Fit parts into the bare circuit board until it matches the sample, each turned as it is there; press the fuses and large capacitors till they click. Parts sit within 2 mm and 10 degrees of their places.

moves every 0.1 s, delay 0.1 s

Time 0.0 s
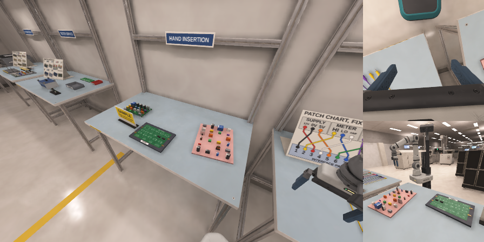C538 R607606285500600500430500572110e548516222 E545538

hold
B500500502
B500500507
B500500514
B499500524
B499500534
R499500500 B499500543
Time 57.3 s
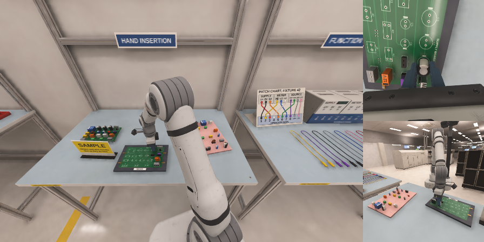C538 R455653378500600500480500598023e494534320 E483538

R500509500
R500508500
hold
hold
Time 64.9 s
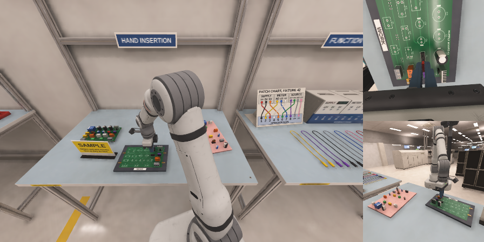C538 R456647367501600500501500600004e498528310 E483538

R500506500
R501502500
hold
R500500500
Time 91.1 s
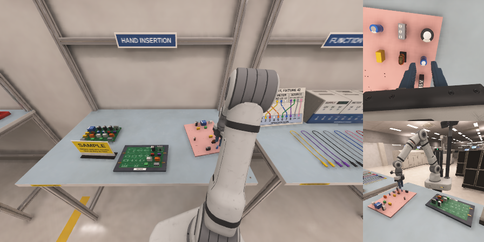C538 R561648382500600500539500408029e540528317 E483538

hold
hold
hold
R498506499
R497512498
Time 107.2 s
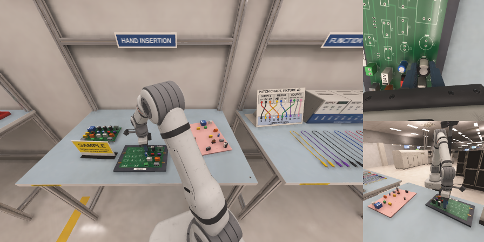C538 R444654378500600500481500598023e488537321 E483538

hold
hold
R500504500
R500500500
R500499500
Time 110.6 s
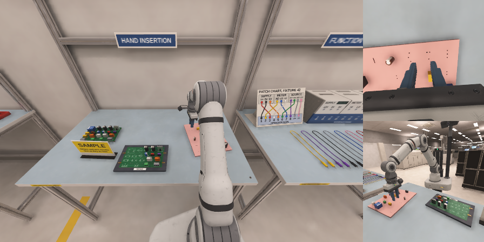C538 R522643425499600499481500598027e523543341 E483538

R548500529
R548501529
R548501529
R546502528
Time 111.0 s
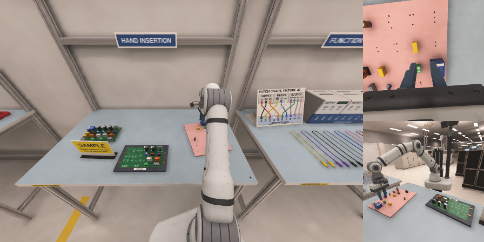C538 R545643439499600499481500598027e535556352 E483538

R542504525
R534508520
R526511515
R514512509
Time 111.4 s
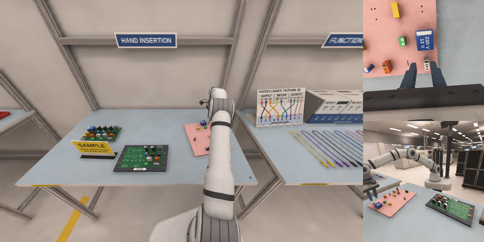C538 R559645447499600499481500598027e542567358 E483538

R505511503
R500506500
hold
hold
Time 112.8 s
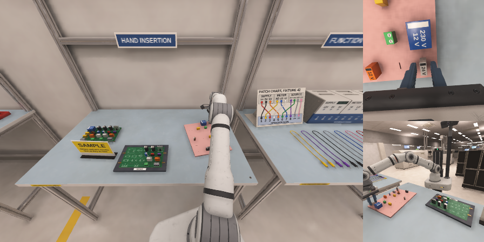C538 R561656449500600500482500598027e544575361 E483538

hold
hold
R500500499500500500473
hold
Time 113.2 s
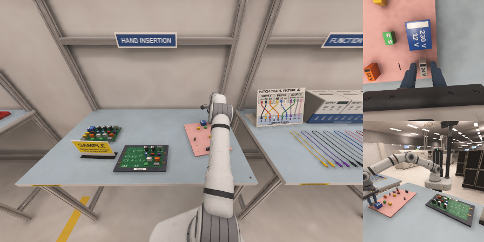C538 R562656449500600500482500598027e544575361 E483538

hold
hold
hold
hold
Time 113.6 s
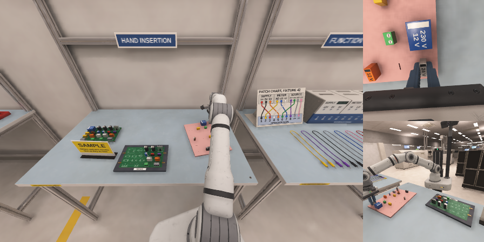C538 R562656449500600500482500598011e544575361 E483538

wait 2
R500494500
R499486500
R495473496
R488463491
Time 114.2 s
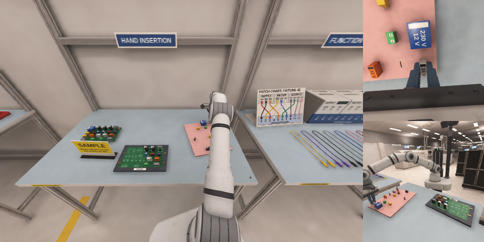C538 R561652449500600500482500598011e544574361 E483538

R476464481
R465474473
R457485468500501500500
R455493467
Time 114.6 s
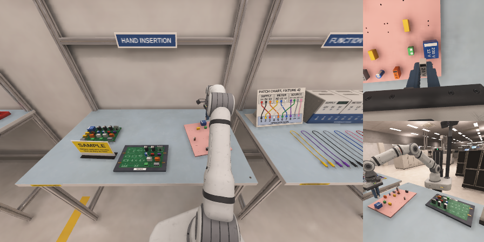C538 R549639440500600500482500598011e538559353 E483538

R455497466500502500500
R455499466499503500500
R454499466499503500500
R454499466500502501500
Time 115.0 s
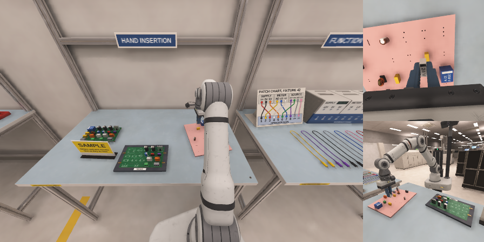C538 R527639423501600500486500599011e526542339 E483538

R455499466500502501500
R455499466499503500500
R455500466499503500500
R455500466500503501500
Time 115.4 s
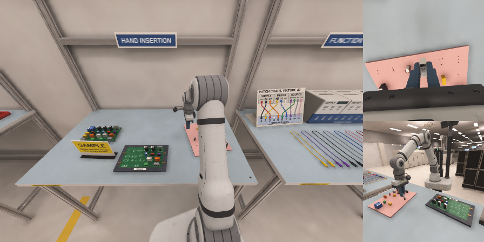C538 R510639410501600500489500599011e520536332 E483538

R455499466500503501500
R454499466500503500500
R454499466499503500500
R455499466
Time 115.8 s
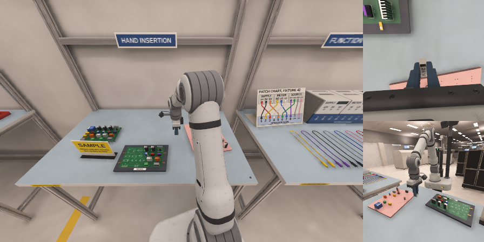C538 R490639396501600501494499600011e512531322 E483538

R455499467500502501500
R455500466500503501500
R455500466500503501500
R455500466499503500500
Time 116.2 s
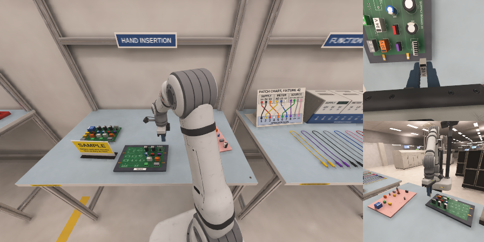C538 R470639381500600501497499600011e506528314 E483538

R454501466499502500500
R454502466
R457506468500501501500
R462511471
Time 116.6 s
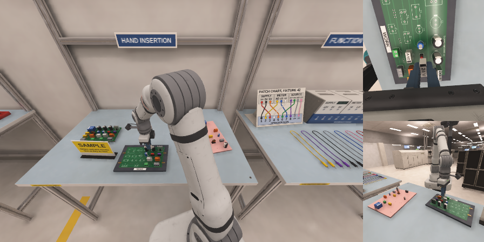C538 R451639366501600500500500600011e498527308 E483538

R473519480
R484523488
R494520495
R499514498
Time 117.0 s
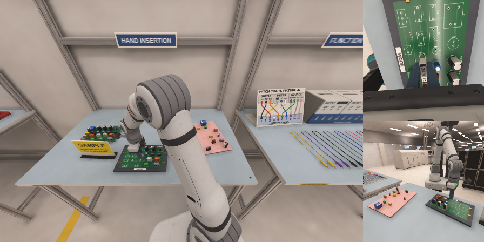C538 R440649358500600500501500600011e490530308 E483538

R500507500
hold
hold
hold
R501503500
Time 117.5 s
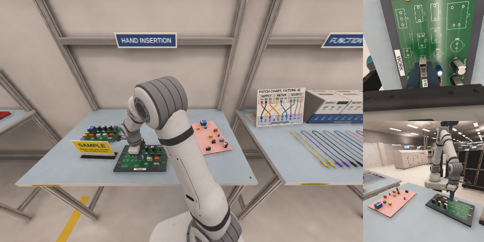C538 R440650358500600500501500600011e489531309 E483538

R501508500
R501509500
R501507500
R501507500
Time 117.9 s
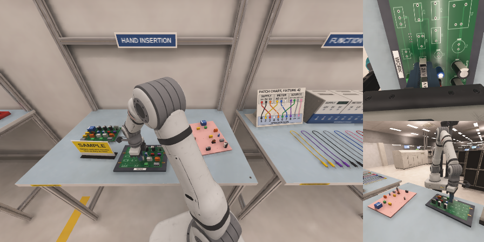C538 R441654359500600500501500600011e488532311 E483538

R500507500
R500505500
hold
R500501500
hold
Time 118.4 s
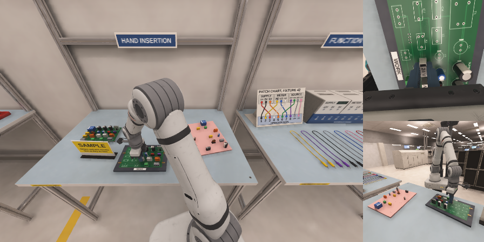C538 R441655359500600500501500600011e487533311 E483538

R500501500500500500510
R500501500500500500508
hold
hold
hold
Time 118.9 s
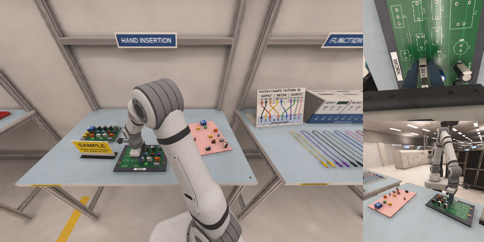C538 R441656359500600500501500600019e487533311 E483538

hold
R500487500
R503475501
R519471508
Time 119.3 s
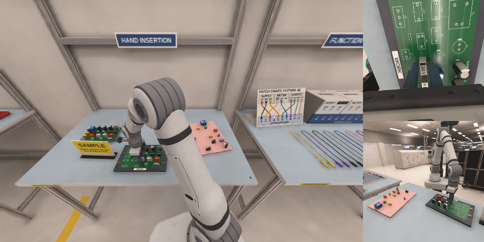C538 R441652359500600500501500600019e488532310 E483538

R536475515500500500510
R547483519500499500500
R550491521500497500500
R552497522500496499500
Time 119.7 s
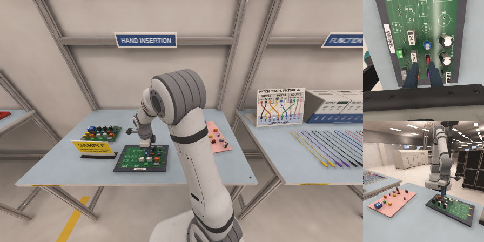C538 R459643366499600500499500600029e501526308 E483538

R553500522500495499500
R553500521500494499500
R553500522500494499500
R553500522500494499500
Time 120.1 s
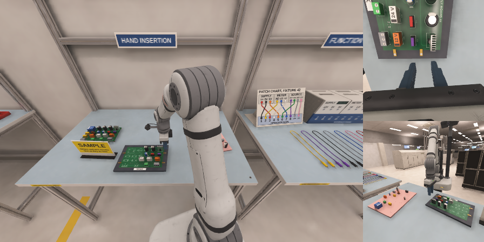C538 R479643374500600500492500600029e508525310 E483538

R553500522501493500500
R553500522501493500500
R553500522500494499500
R553501523500494499500
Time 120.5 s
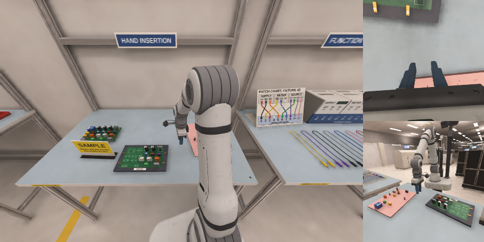C538 R505643385499600500481500598029e518526315 E483538

R553501522500493499500
R553500522500493499500
R553500522501494499500
R553500522501494499500
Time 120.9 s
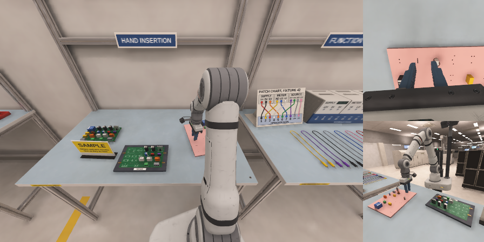C538 R528643394499600500472500596029e527529321 E483538

R553500522500494499500
R553501522500494499500
R553501521500495499500
R551502520500497500500
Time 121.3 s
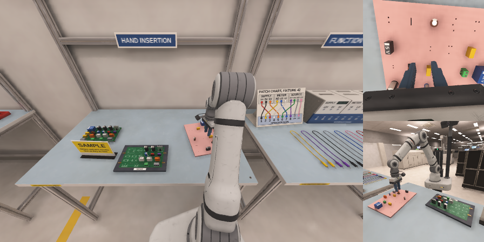C538 R548643402500600500464500593029e534532326 E483538

R547503519500498500500
R539507516
R529510512
R515511507
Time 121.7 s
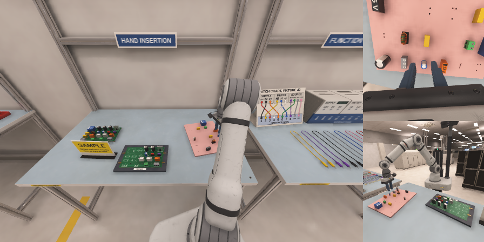C538 R567645410499600499462500592029e544539333 E483538

R505510502
R500506500
hold
hold
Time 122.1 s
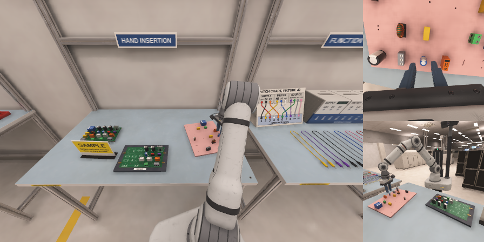C538 R569648411500600500462500592029e546542336 E483538

hold
R500506500
R501513499
R501516499
R500514500
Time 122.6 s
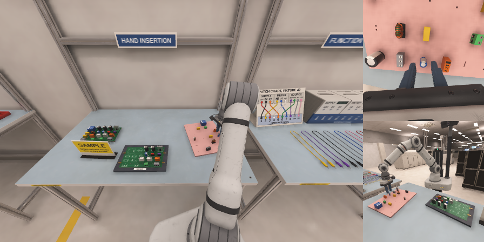C538 R569651411500600500462500592029e546543337 E483538

R500511500
R500508500
hold
hold
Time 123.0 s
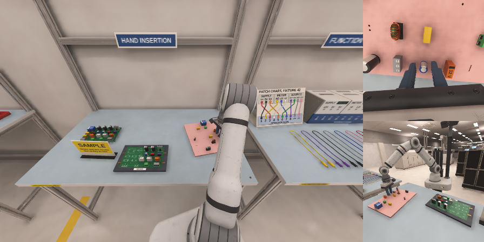C538 R570656411500600500462500592029e547545339 E483538

R500499500501499500470
hold
R500500499500500500500
hold
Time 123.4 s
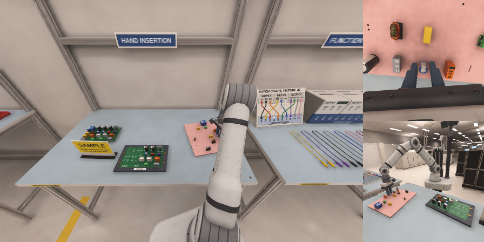C538 R570656411500600501461499592019e547545339 E483538

hold
hold
R500500500
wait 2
R500495500
R499487500
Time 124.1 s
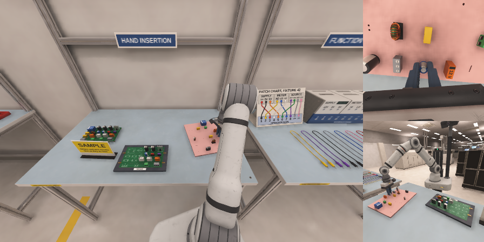C538 R569656411500600500461500592014e547544338 E483538

R494473498
R486462495
R470464490
R457474486
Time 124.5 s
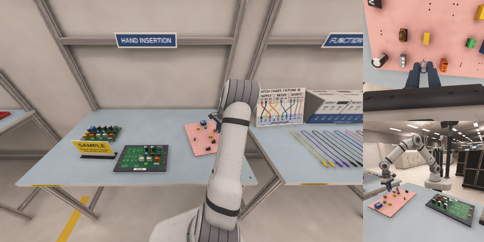C538 R565644409500600501461499592014e544540334 E483538

R449486484500501500500
R447494483500502500500
R446498482499502501500
R446499482499503501500
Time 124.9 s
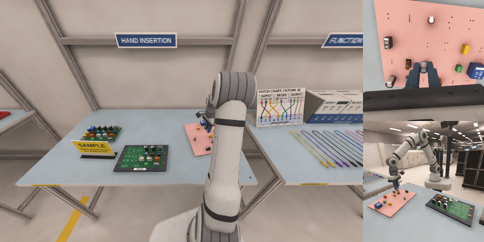C538 R540639401500600500463500593014e532531324 E483538

R446500482500503501500
R446500482500503500500
R446500482500503500500
R446499483500503501500
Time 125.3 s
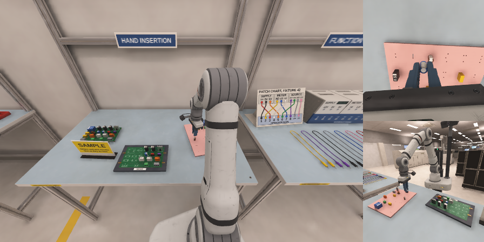C538 R520639394501600500467500594014e524528319 E483538

R446500482500503501500
R446500482500503501500
R446500482499503501500
R446499482499503501500
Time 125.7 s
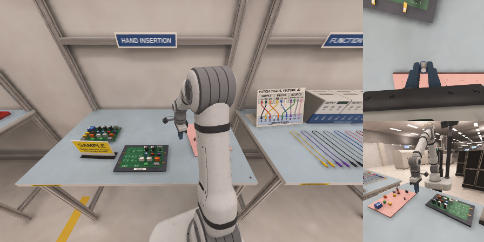C538 R496639387501600500472500596014e516526315 E483538

R445500482500503501500
R445500482
R446500482500502500500
R446500482500503500500
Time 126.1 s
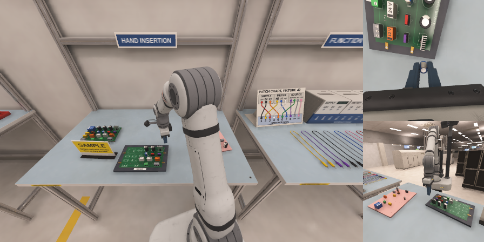C538 R473639379500600500475500597014e507526312 E483538

R446501482500503501500
R447502482
R449506483499501501500
R453512485
